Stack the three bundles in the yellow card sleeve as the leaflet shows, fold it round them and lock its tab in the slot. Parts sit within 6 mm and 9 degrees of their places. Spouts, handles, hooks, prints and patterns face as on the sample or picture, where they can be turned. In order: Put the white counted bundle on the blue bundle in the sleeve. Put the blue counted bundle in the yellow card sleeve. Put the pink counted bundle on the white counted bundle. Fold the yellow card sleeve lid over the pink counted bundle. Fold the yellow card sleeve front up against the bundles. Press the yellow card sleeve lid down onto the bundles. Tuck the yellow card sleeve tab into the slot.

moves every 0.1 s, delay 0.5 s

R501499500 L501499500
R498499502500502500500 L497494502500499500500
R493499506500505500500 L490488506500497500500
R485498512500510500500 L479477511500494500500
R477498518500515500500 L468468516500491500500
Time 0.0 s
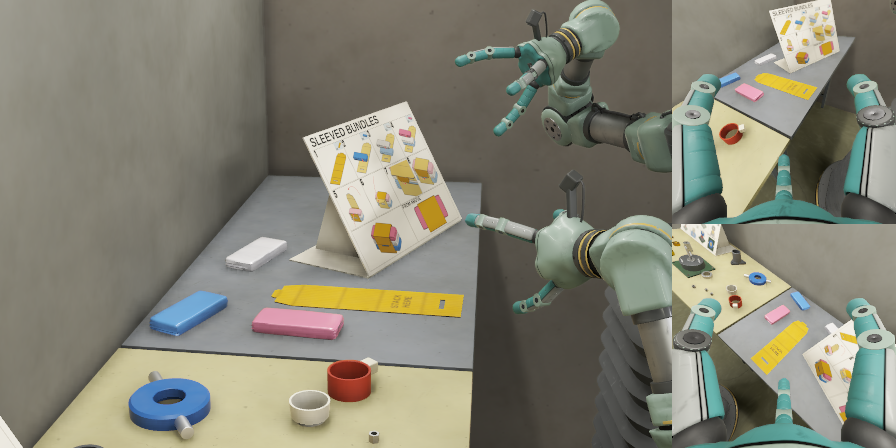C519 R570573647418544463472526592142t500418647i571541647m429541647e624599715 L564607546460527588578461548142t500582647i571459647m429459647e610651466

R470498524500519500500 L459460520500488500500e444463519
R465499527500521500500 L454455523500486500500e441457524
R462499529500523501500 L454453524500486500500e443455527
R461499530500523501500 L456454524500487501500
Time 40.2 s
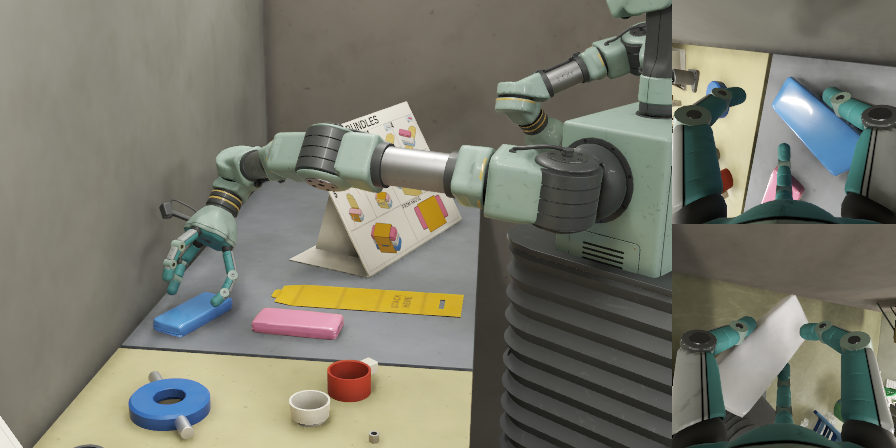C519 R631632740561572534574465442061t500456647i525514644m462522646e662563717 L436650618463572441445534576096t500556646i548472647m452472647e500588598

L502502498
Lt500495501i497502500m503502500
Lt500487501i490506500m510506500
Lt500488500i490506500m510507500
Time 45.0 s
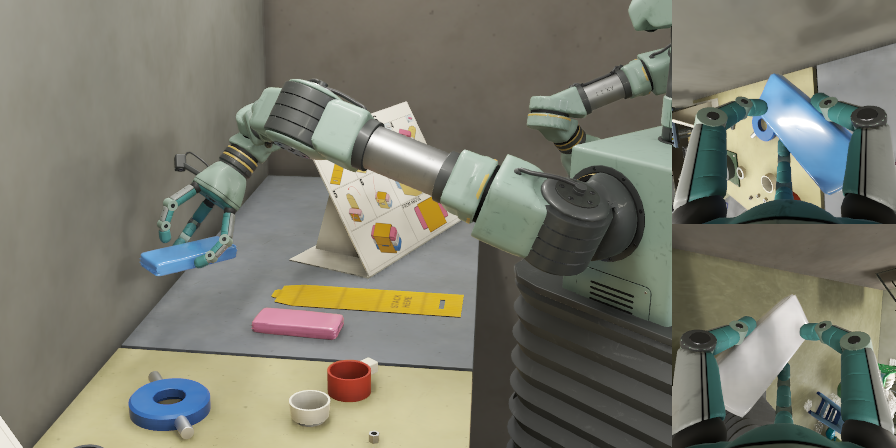C519 R642632693564572526566465434061t500456647i525514644m462522646e669563670 L439623595444572460479535592062t500543647i526485644m461478647e492563554

Lm512513497 B488514493
hold
L503498501500500500500
hold
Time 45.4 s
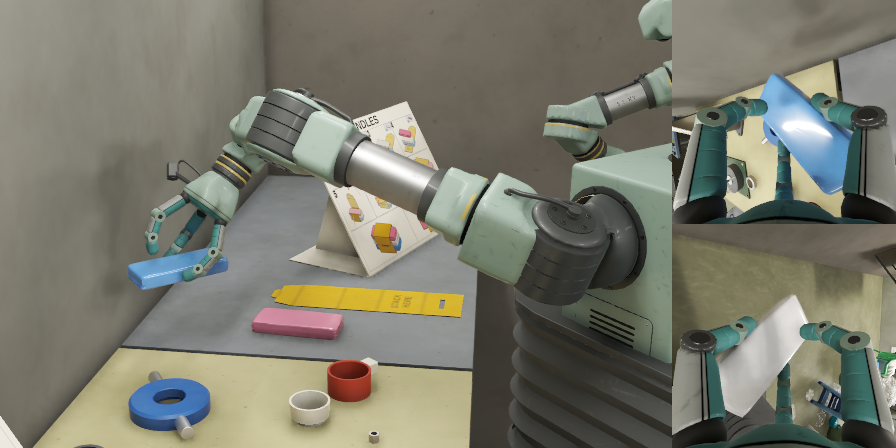C519 R646631668566572523562465430061t500456647i525514644m462522646e671564643 L436623581441572464485534593062t500543647i526485644m461478647e488564538

hold
L500497496
hold
L500498497
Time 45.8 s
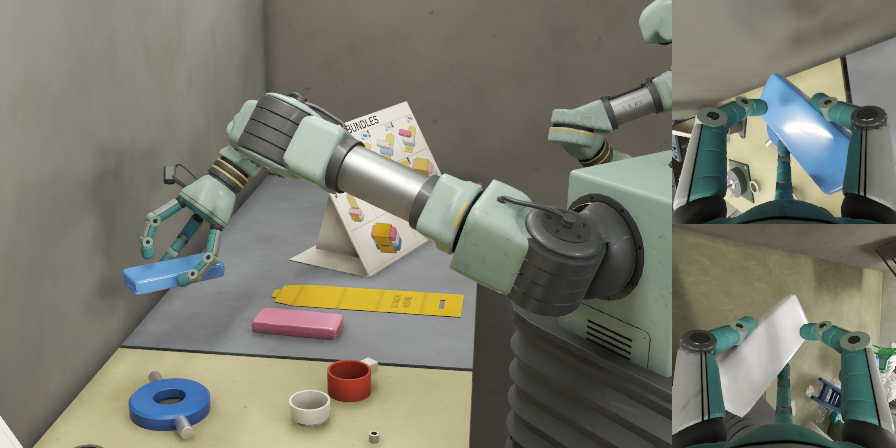C519 R646632661566572522561465429061t500456647i525514644m462522646e672564633 L436624579441572464487535593062t500543647i526485644m461478647e486564533

hold
hold
hold
hold
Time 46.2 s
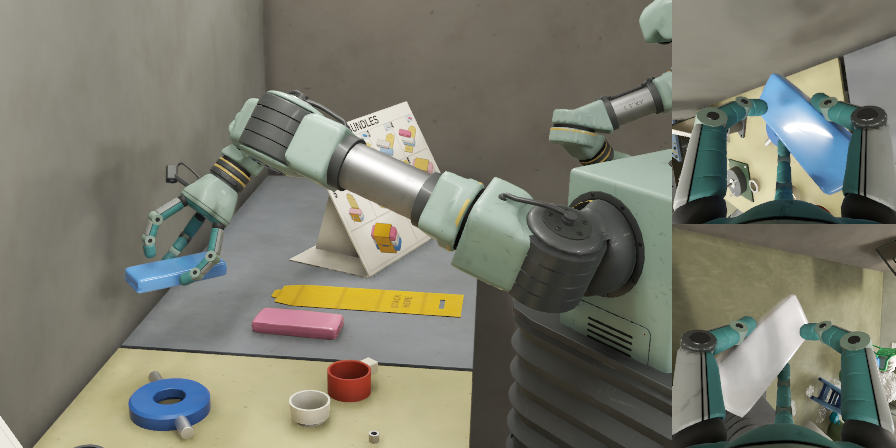C519 R647632662566572522561465429061t500456647i525514644m462522646e672563633 L436623579441572464487535593062t500543647i526485644m461478647e486563532

hold
L506499501500504500500
L512501505500508500500
L521502511500514500500
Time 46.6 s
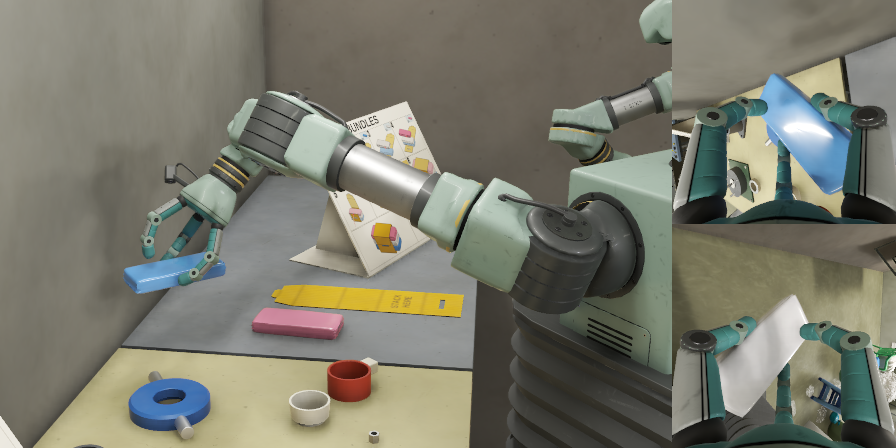C519 R647632662566572522561465429061t500456647i525514644m462522646e672563633 L436623579441572464487535593062t500543647i526485644m461478647e486563532

L528504515500518500500m512512497
L534505518500522500500
L536505519500524500500
L538506520501525499500
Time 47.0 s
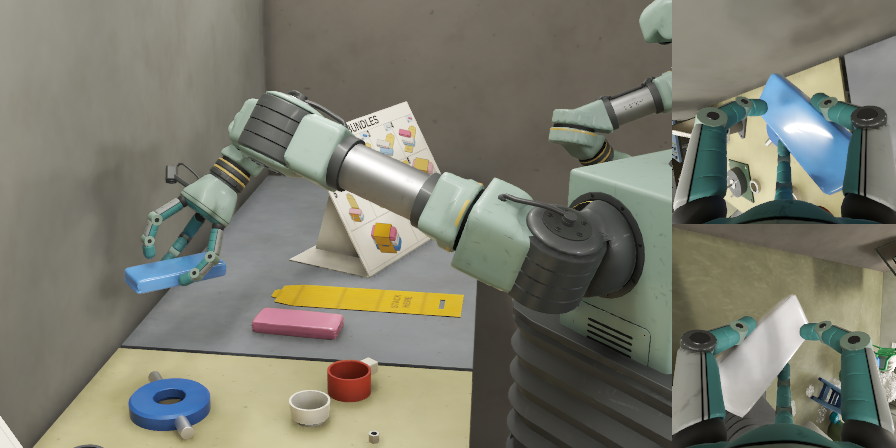C519 R647632662566572522561465429061t500456647i525514644m462522646e672563633 L436624579440572465488535593062t500543647i526485644m461478647e486563532

L538506521501526499500
L538506521501526499500
L538506521500526500500
L538506521500526500500
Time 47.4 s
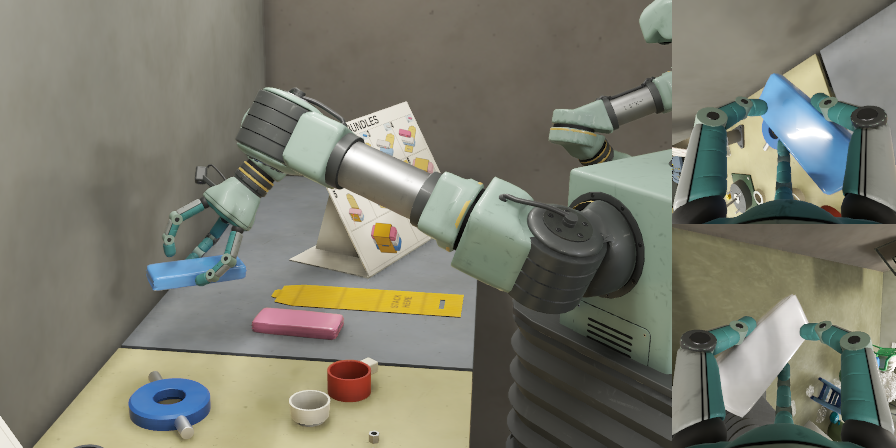C519 R647632662566572522561465429061t500456647i525514644m462522646e672563633 L444625585434572477506535593062t500543647i526485644m462478647e485562530

L538506521500526500500
L537506520500526500500
L537506520500526499500
L537506520500526499500
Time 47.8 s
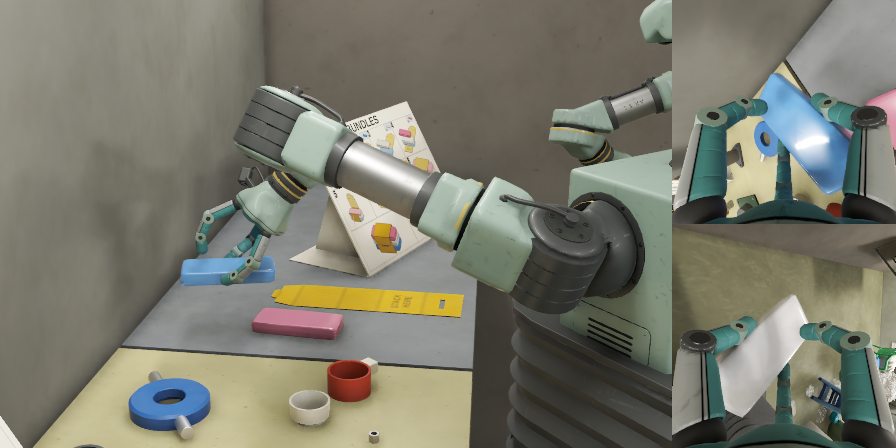C519 R647632662566572522561465429061t500456647i525514644m462522646e672563633 L456628592431572497532534588062t500543647i526485644m462477647e484561528

L537506521500526499500
L537506521500526500500
L536506521500526500500
L536506521501526500500
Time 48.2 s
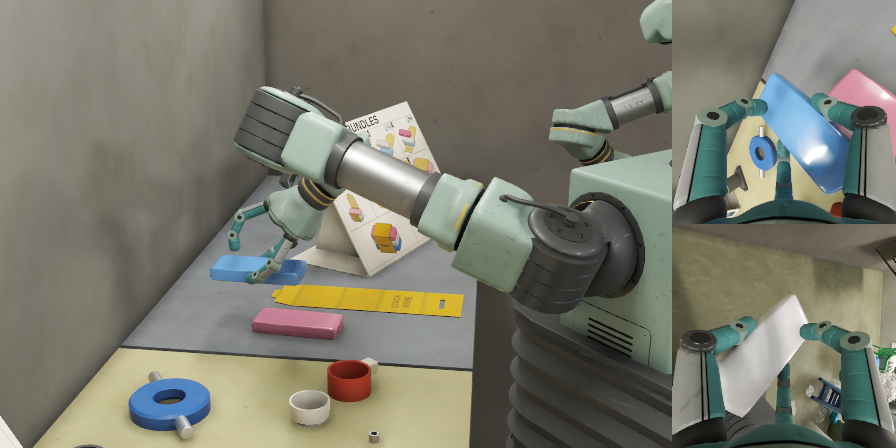C519 R647632662566572522561465429061t500456647i525514644m462522646e672563633 L468630599433572516555535576062t500543647i526485644m462477647e484561528

L536507521501526500500
L536506521501526500500
L537506521500526500500
L537506521500526499500
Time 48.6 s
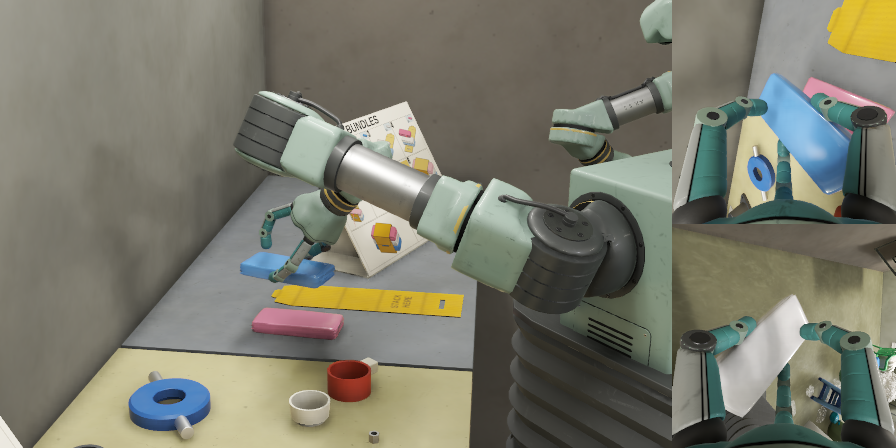C519 R647632662566572522561465429061t500456647i525514644m462522646e672563633 L479632607440572534574535557062t500543647i526485644m462477647e484563529

L536506521500526499500
Rt500511498m510488498 L536506522500526499500m513511496
L535506522500526500500
L536506522500526500500
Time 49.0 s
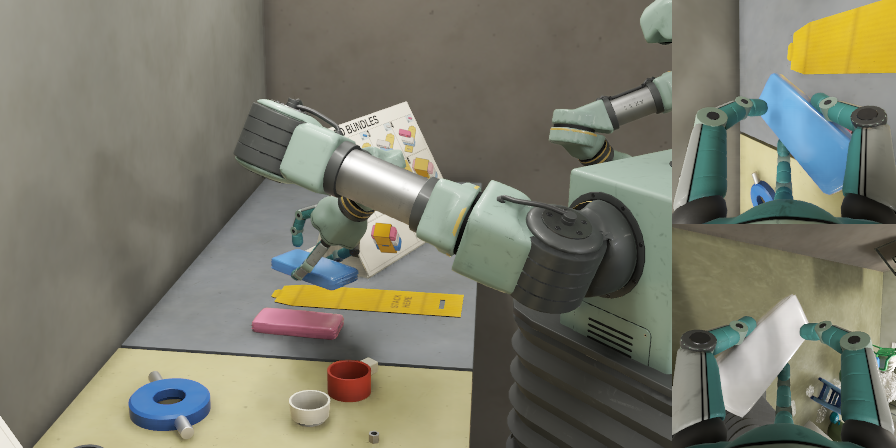C519 R647632662566572522561465429061t500456647i525514644m462522646e672563633 L491635614452572550587535534062t500543647i526485644m462477647e484565530

L536506522501526500500m511513497
L535506522501526500500
L535506521501526500500
L535506522500526500500
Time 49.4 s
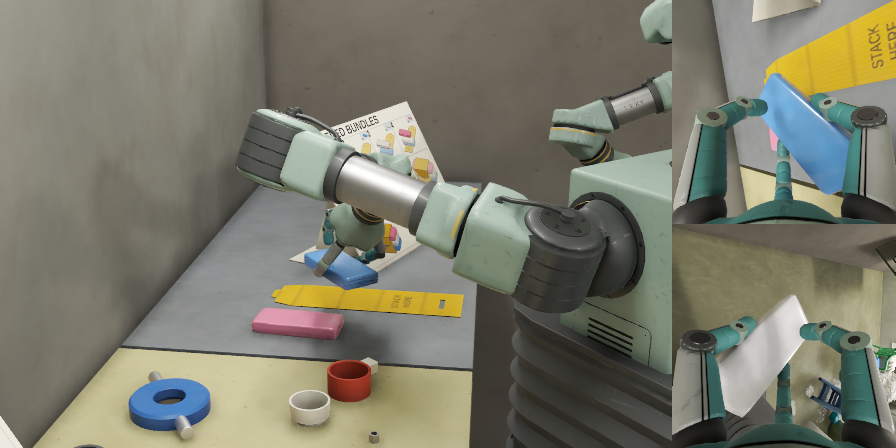C519 R647632662566572522561465429061t500456647i525514644m462522647e672563633 L503637622468573561594534509062t500543647i526485644m463477647e484569532

L535506522500526500500
L533509521500525499500
L530512519501522499500
L522518513501516499500m509514497
